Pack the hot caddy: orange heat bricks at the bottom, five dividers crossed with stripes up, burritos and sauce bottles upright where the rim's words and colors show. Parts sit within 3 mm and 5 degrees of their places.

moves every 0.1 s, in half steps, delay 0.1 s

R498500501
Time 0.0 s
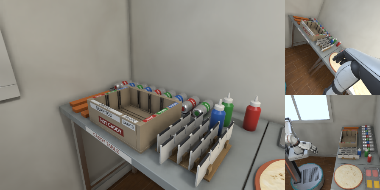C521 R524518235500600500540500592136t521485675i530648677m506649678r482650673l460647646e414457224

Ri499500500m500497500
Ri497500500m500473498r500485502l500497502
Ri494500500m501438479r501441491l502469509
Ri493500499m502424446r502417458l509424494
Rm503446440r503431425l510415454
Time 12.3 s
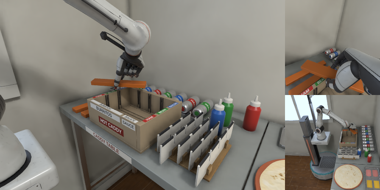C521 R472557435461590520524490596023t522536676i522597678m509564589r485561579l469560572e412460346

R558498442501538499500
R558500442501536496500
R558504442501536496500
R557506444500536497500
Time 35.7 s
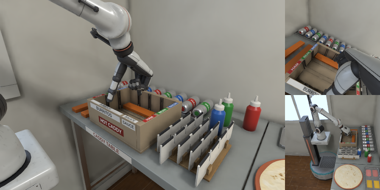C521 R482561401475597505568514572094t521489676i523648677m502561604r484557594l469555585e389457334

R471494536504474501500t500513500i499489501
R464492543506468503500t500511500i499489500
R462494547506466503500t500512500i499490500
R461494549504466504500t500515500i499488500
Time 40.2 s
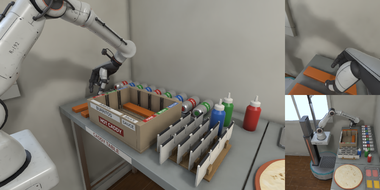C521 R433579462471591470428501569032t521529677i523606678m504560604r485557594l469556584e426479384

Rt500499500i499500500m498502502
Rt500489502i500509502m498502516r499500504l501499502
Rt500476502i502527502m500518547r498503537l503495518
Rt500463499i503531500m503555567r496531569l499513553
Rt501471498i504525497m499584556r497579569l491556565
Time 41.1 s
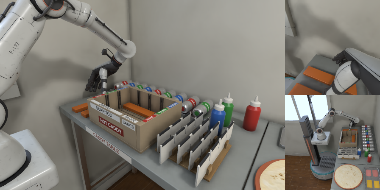C521 R432579462471591469428501569136t521485675i530646678m503644679r482639674l460637651e426479384

hold
Ri498501499m501483499r500498501
Ri495501499m501450487r500461498l502479508
Ri493501499m503425456r502416466l507435501
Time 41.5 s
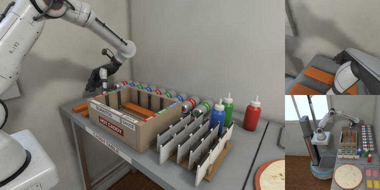C521 R433579462471591470428501569136t521484675i529646678m504637677r482645674l461645647e426479384

Ri494504498m503437439r504420430l510413466
Rm503468451r507458431l509438433
Rm501492478r503491463l506479443
Rm501499494r500499491l501501472
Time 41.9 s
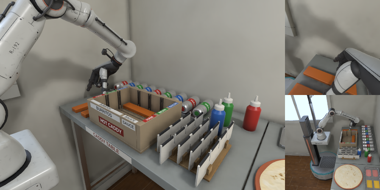C521 R433579462471591470428501569098t521484675i522645677m508563615r486557603l470553600e426479384

Rm500500492r500500497l501500495
Rr499500494l501501497
Rr499501495
Rr500500497l500501498
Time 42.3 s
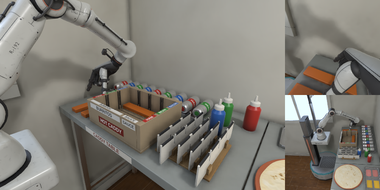C521 R433579462471591470428501569098t521484675i522645677m508562606r486557596l470555586e426479384

hold
Rr500500499
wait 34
Rt500504501i499500500
Rt500511502i499494501
R499500499t500515501i500489500
Rt500513500i500488500
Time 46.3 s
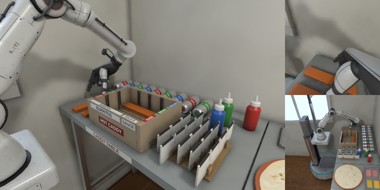C521 R433579462471591470428501569088t521492677i521640678m508562605r486557594l470555585e426479384

R500502497t500510500i500490500
Rt500511500i500489500
R500502497t500513500i500488500
Rt500511500i500490500
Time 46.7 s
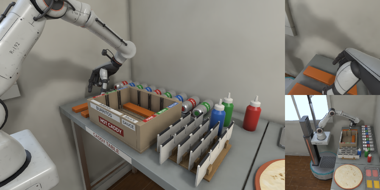C521 R432579462471591470428501569065t521508677i521624678m508562605r486557594l470555585e426479384

R500502497t500510500i500489500
Rt500510500i500488500
R500500497t500509500i500488500
R500500497t500509500i500495500
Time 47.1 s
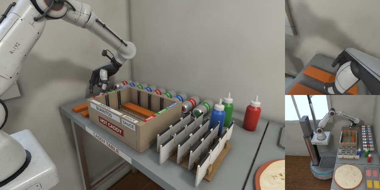C521 R433580462471591469428501569044t521521677i521610678m508562605r486557594l470555585e426479384

R500502497t500498500
Rt500505499i500491499m500500499r500500498l500500499
R499500499500500503500t500501500i500497500m501500500r500500499l501500500
R499500499t500504500i500496500
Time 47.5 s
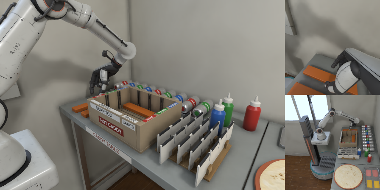C521 R433581462471591469428501569035t521526676i522602678m509562605r486557593l470555584e426480384

R500502497500500500500t501513498i501489498m500500497r500500497l500501498
Rt500502500i500501500m499500501r500500501l500500501
R499500496r500500501l500500501
R500502497
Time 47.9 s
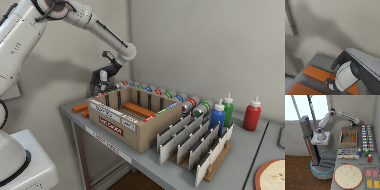C521 R432581462471591469428500569026t522533676i522599678m509562604r486557593l470556584e426480385

hold
R500500497
R500500497
R500502497
